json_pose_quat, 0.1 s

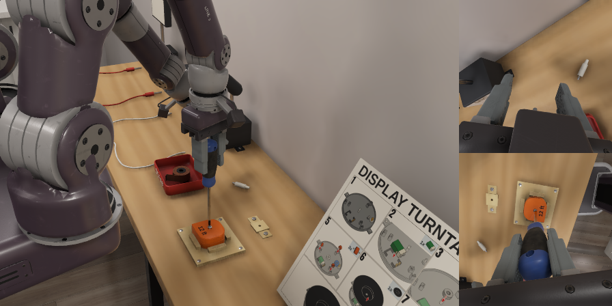R 379 -31 1063, -1 -1 -100, -99 -16 1, 33. L 559 173 988, 61 -12 -79, -66 -63 -42, 62. Base. Camera -80 -723 1589, 51 69 -52, 81 -58 1
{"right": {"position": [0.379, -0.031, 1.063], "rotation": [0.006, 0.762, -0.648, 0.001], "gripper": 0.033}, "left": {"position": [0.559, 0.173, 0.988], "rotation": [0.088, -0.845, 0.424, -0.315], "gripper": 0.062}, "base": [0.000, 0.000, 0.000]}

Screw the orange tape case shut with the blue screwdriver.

{"right": {"position": [0.380, -0.032, 1.063], "rotation": [0.004, 0.886, -0.464, -0.002], "gripper": 0.001}, "left": {"position": [0.559, 0.173, 0.987], "rotation": [0.088, -0.844, 0.423, -0.316]}}
